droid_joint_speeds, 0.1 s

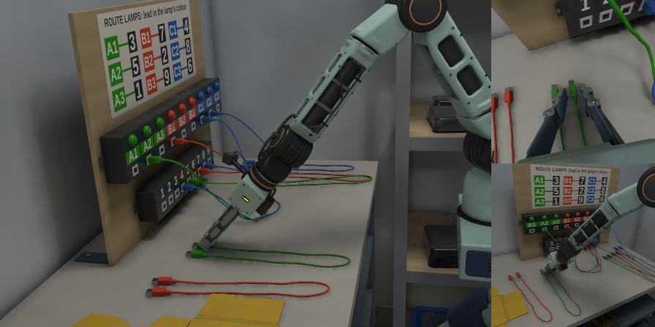R joints -30 27 -2 114 -88 15 107, 609 212 29, 67 3 -74, 5 -100 0, 27. Torso joints 255. Base. Camera 145 1249 570, 32 -89 -32, -95 -31 -7

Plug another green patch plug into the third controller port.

[0.02, 0.01, 0.00, -0.01, 0.00, -0.04, -0.05, 0.80, 0.000, 0.000, 0.000, 0.00]
